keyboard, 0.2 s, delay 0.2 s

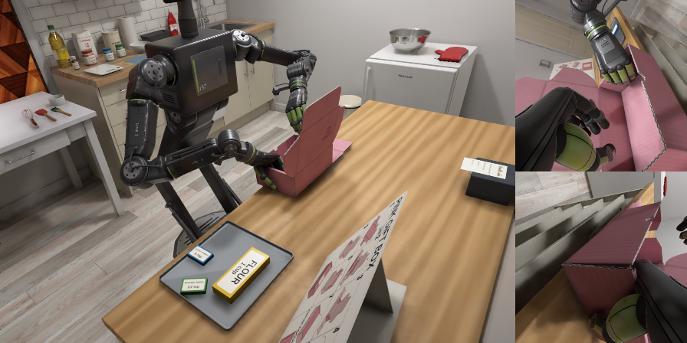R 18 655 911, 47 79 -39, 53 10 84, 3, tips 16 32 123, 19 51 123, 3 48 125, -12 46 121, -27 49 109. L 120 544 1079, 35 84 -41, 51 20 84, 21, tips 15 -29 124, 21 -64 125, 4 -65 125, -12 -66 122, -27 -67 110. Base. Camera 1519, -4 55 83, 100 7 0

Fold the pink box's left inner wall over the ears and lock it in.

R> a1 f3 s1 x3 thumb 0 2 -1 middle -1 2 3
